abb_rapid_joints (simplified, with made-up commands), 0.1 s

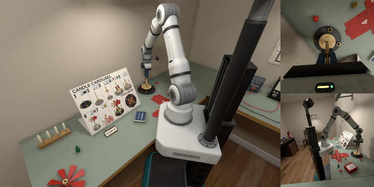R joints 59 29 111 -1 40 96, 309 -425 138, -1 0 -100, -43 90 0, 15. Torso joints 519. Base. Camera 156 649 725, 15 -80 -58, -98 -18 -1
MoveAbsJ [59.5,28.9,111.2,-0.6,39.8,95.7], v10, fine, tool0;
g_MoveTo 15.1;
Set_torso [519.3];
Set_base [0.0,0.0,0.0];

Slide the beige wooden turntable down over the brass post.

MoveAbsJ [59.5,29.1,111.1,-0.6,39.7,95.6], v20, fine, tool0;
g_MoveTo 38.0;
Set_base [0.2,0.0,0.0];
